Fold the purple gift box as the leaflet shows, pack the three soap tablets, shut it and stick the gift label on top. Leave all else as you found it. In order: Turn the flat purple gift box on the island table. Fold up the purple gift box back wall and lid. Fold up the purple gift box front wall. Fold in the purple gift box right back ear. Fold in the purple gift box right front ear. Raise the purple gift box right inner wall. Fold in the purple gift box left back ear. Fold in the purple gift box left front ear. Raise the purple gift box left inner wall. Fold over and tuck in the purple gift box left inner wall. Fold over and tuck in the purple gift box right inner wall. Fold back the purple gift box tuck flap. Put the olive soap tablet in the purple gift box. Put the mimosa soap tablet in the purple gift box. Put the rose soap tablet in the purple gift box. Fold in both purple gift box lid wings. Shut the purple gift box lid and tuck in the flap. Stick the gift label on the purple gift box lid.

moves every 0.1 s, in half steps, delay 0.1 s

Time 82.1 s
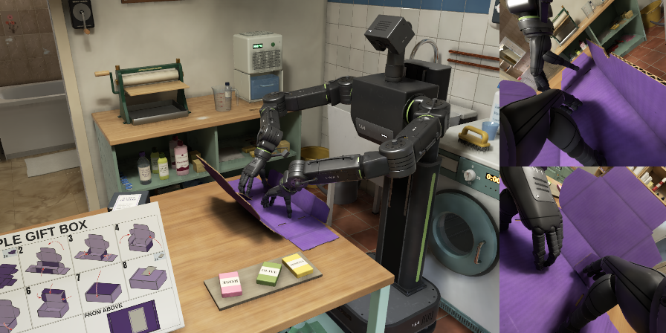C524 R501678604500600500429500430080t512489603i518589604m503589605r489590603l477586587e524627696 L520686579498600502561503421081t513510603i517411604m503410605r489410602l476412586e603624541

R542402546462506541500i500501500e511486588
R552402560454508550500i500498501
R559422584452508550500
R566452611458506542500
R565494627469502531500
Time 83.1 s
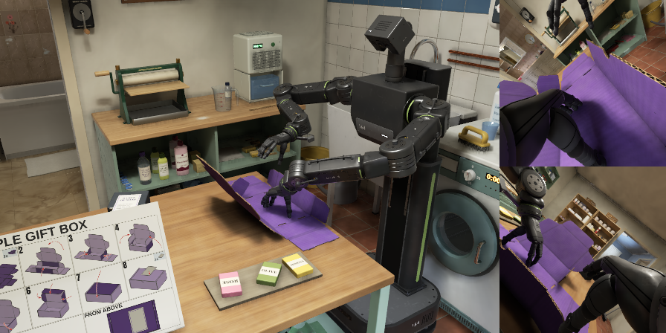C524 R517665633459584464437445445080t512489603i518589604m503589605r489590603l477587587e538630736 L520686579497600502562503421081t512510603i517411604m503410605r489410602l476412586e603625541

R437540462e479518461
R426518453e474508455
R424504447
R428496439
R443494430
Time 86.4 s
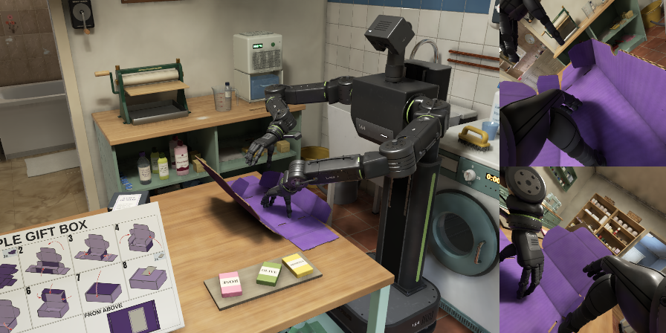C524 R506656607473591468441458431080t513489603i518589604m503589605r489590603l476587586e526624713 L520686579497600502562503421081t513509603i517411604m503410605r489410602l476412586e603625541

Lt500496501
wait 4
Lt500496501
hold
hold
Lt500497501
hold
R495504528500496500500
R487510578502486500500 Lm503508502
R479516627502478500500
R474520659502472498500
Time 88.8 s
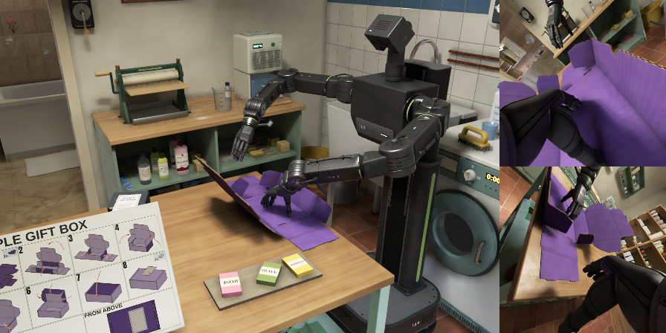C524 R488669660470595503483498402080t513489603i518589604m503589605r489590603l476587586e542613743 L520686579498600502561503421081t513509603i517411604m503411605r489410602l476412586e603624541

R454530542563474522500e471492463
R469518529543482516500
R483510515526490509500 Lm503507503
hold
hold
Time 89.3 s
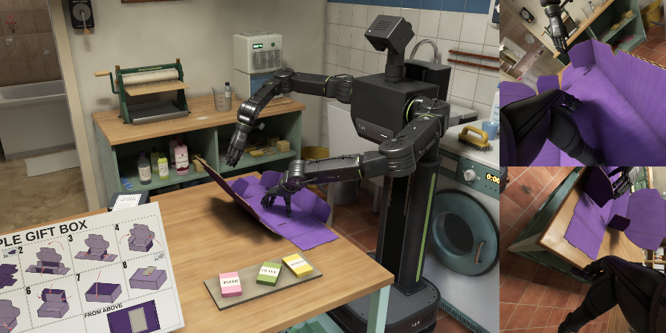C524 R479674669455583532497534406080t513489603i518589604m503589605r489590603l476587586e537612737 L520686579498600502561503421081t513509603i517411604m503411605r489410602l476412586e603624541

Lt500497500
hold
hold
hold
hold
Rt512507502i500505498m500503500r500501499 Lm503508502
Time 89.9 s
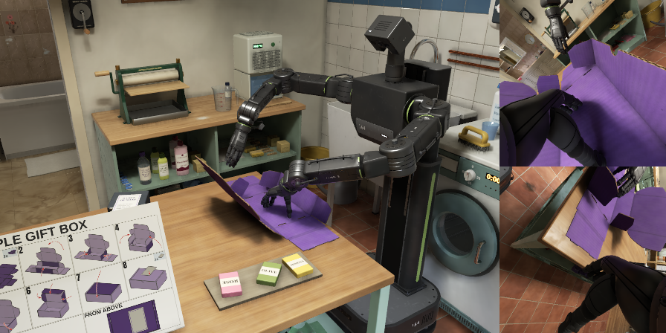C524 R479674670454582533497536407080t513489603i518589604m503589605r489590603l476587586e537612737 L520686579497600502561503421081t513509603i517411604m503410606r489410602l476412586e603624541

Rt539532498i502515492m500510497r499507497l499502499
Rt549557484i503526483m500527490r498517492l497504497
Rt533574467i504524481m500528488r497521489l494510493
Rt498569462i503515487m501526484r497522485l491515486
Ri501506493m501513490r498512491l493512488
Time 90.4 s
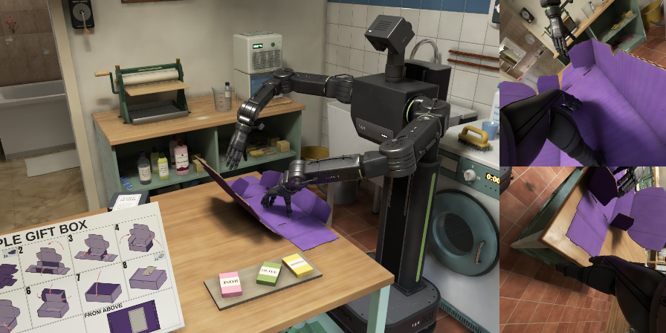C524 R479674670454582533497536407040t566566575i522615587m503621593r487613591l471596580e537612737 L520686579497600502561503421081t513509603i517411604m503410605r489410602l476412586e603624541

Rt484520488i501504496m500507493r499508492l496506494 Lm503507501
Rt490507496m500503497r499505495l498503497
Ri500503496
Ri500502497l499502498
Ri500502497
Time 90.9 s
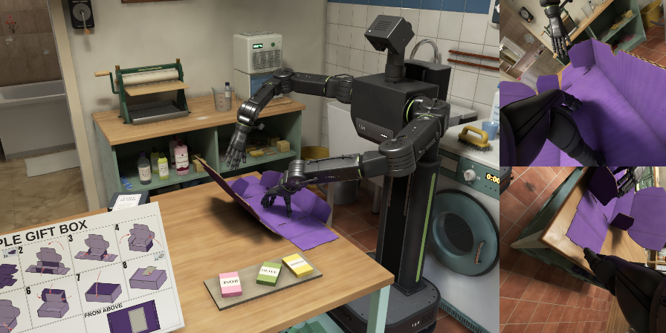C524 R479674670454582533497536407024t547587563i522618584m504629586r485622582l467602574e537612737 L520686579498600501561502421081t513509603i517411604m503410605r489410602l476412586e603624541

Rr500500499l500502498
Rl500502498 Lm504507503
Rr500499500
hold
hold
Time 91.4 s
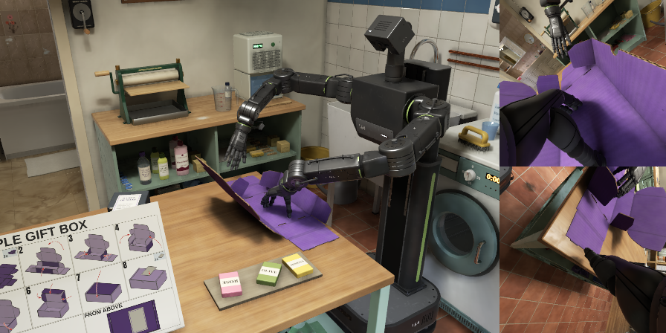C524 R479674670454582533497536407024t546587563i522618584m504629586r485621582l466604571e537612737 L520686579498600501561503421081t513509603i517411604m504410605r489410602l476412586e603624541

R502516498r500501500 Lm503508502
R504534496r500501500
R506546494 Lt501498501
R506546492
R504540494
R504532494 Lt501497501
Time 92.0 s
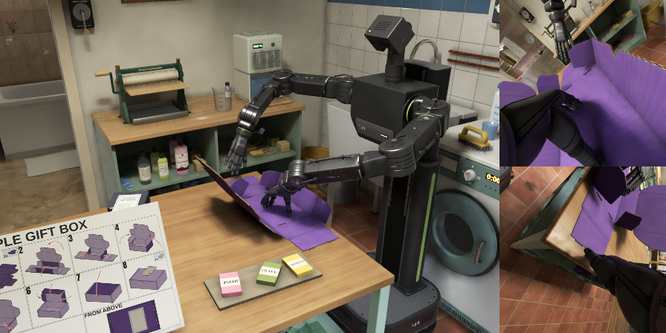C524 R479680669454582533497536407024t546587563i522619584m504629586r485622582l466604571e536614736 L520686579498600501561503421081t513509603i517411604m504411605r489410602l476412586e603624541

R504522492
R506510490 Lt500497500
R509504486i501502498 Lm503507503
R509504486500500500500
R506510490490500494500i502502497
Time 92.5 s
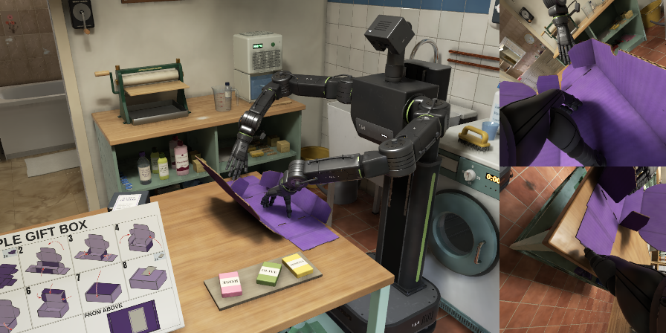C524 R480684667454582533497535407024t546587563i521619583m504629586r485622582l466604571e535615734 L520686579497600501561503421081t513509603i517411604m503410605r489410602l476412586e603624541

R504518496476500487500
R500524500467500479500i503502496
R498528502461500477500i505503495m502502498 Lt501498501
R498530502457498474500i505504494 Lm503507502
R498530502455498474500m502502497
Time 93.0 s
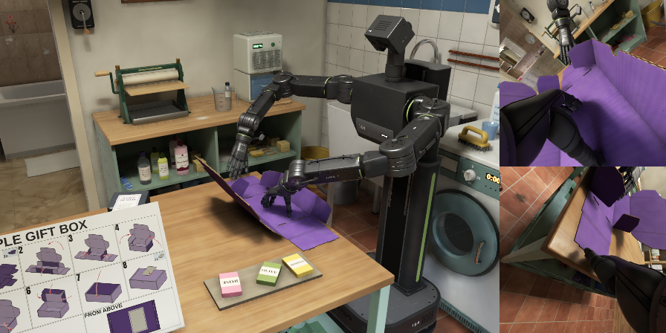C524 R481687667462590520499521402022t546587563i519617586m502626589r485622582l466604571e537617737 L520686579497600502561503421081t513508603i517411604m503411606r489410602l476412586e603624541

R500530498453498474500i506505493
R502528494449500472500i507505492m503503496 Lm503505502
R504524490445500470500i507505491m502504495
R507518484443500470500i508506490 Lm503505501
R509504480453498478500i508506490m502504496
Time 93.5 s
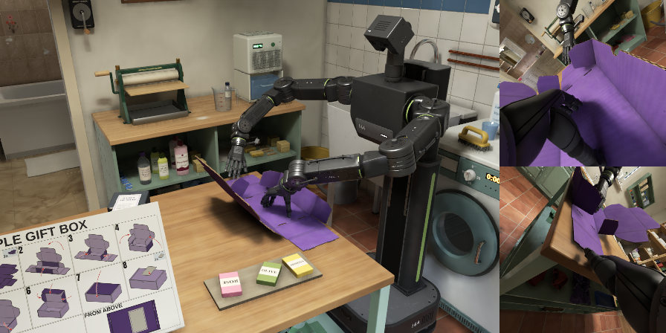C524 R481693666480597489499488401022t546587563i520617586m503627588r485622582l466604571e539624739 L520686579497600502561503421081t513509603i517411604m503412606r489410602l476412586e603624541

R509490480468500487500i504504491m501502498 Lm503504501
R509480484i503503494m499499501
R509474486496500500500m499498502
R509472486504500502500i501502498
R509472484i500501500
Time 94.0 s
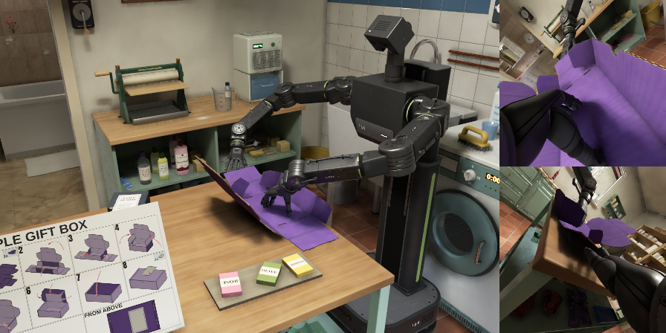C524 R483692662490594468497468405027t546587563i528623574m504629585r485622582l466604571e540628738 L520686579498600501561502421081t513508603i517411604m503411605r489410602l476412586e603624541

R511470482506500502500i499500501
R511466480506500504500i499500502 Lm503504502
R511464478506500504500i499500502
R513464478506500504500i498500502
R509470482i498500501
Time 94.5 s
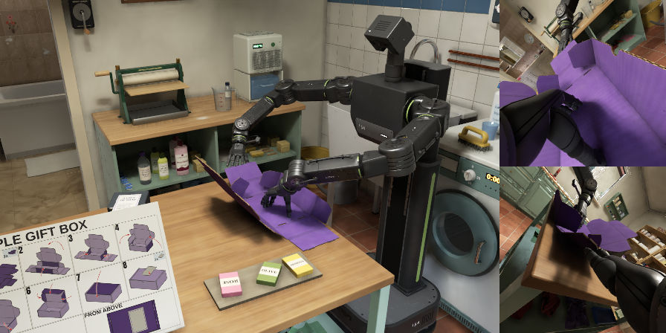C524 R485686659488595472498471404026t546587563i526623576m504629585r485622582l466604571e540625740 L520686579498600501561502421081t513508603i517411604m503411605r489410602l476412586e603624541

Ri497500500 Lm503504503
Ri497500500
Ri497500500
Ri498499502 Lm503504502
Ri499500501
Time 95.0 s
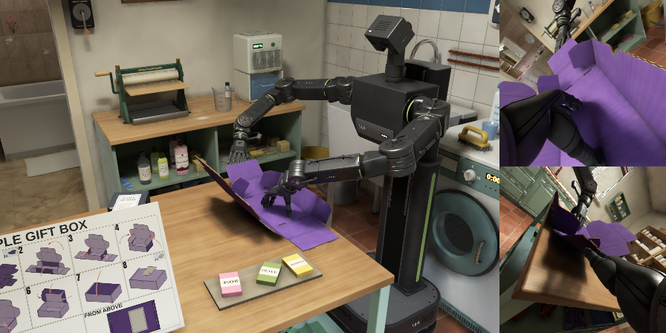C524 R486683657487595473498473404025t546587563i522622579m504629585r485622582l466604571e540623740 L520686579497600502561503421081t513508603i517411604m504411606r489410602l476412586e603624541

Ri500499501
hold
R502498498i500501499
Ri501501499
hold
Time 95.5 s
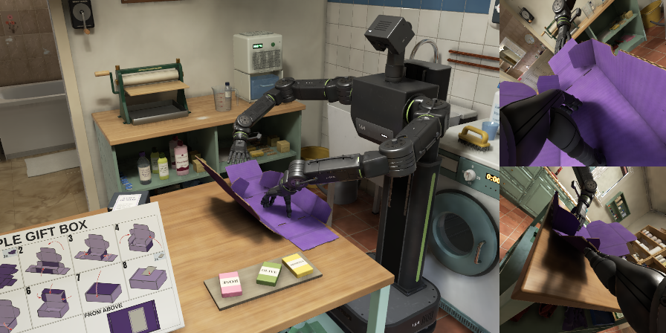C524 R486683657487595473498473404025t546587563i521620582m504628586r485622582l466604571e540623740 L520686579497600502561503421081t513508603i517411604m504411606r489410602l476412586e603624541

Lm503503501
hold
Ri501501499
hold
Ri502501499
Ri502501498
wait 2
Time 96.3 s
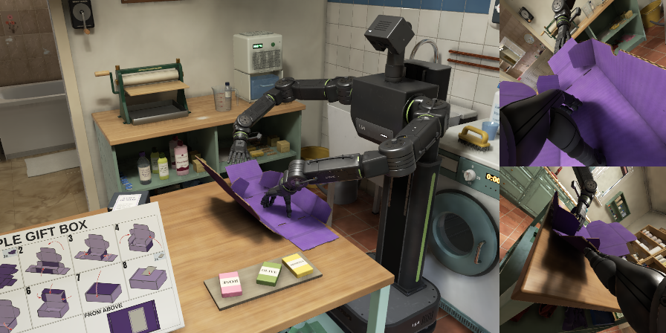C524 R486683657487595473498473404024t546587563i523620582m504628586r485622582l466604571e540623740 L520686579498600501561502421081t513508603i517411604m504411605r489410602l476412586e603624541

Ri501501499
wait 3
R509514484498500498500i500502498
R515522471496498496500
R521508461498498498500 Lm502502501
R521482461502500502500
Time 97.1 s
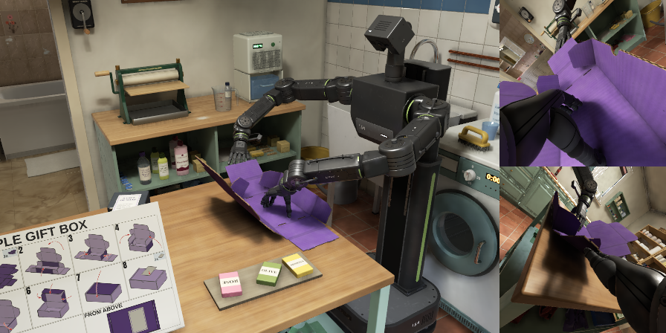C524 R487684656488595472498472404025t546587563i522621581m504628586r485622582l466604571e539624739 L520686579498600501561502421081t513508603i517411604m504411605r489410602l476412586e603624541

R521456463508500506500 Lm502502502
R521444463510500506500
R521442461510500506500i501501498
R524444459508500504500
R526448457e487470485
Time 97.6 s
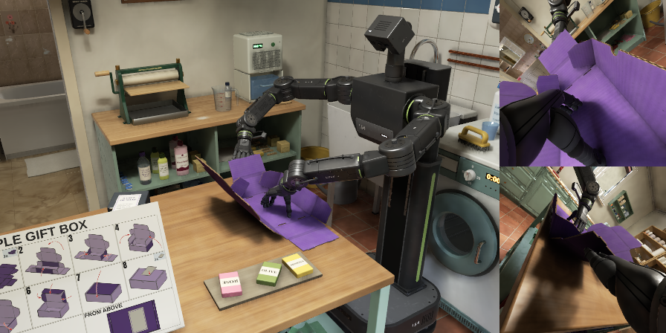C524 R490678649485596476499476403025t546587563i522620582m504628586r485622582l466604571e538621738 L520686579498600501561502421081t513508603i517411604m503410605r489410602l476412586e603624541

R528454453i501501499
R528460449498498498500
R530468447494500496500
R532482445488500494500i501502498
R528494451486500493500
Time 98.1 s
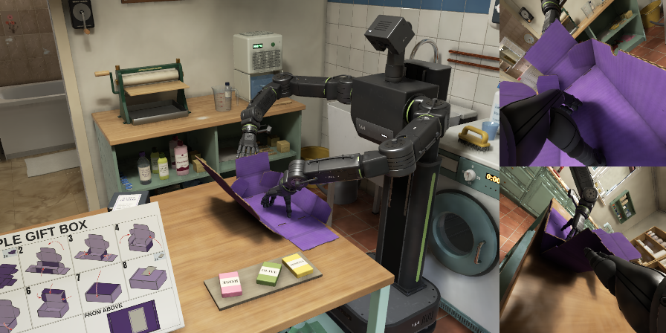C524 R495669640485596477499477403024t546587563i523620582m504628586r485622582l466604571e536616735 L520686579498600501561502421081t513508603i517411604m503410605r489410602l476412586e603624541

R506504490492498496500
R481508535502498502500
R461520569508500504500
R455532582
R455546582
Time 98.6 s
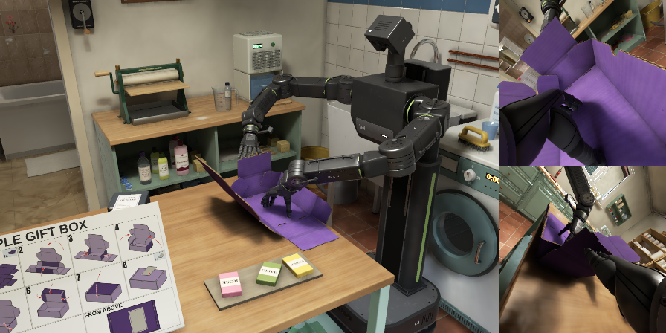C524 R496669639487596474499474404025t546587563i523622580m504628586r485622582l466604571e536618736 L520686579498600501561502421081t513508603i517411604m503410605r489410602l476412586e603624541

R457550574 Lt501499500
R470542555i499500500
R481528535i499499501
R491514516502500502500
Lm503502501
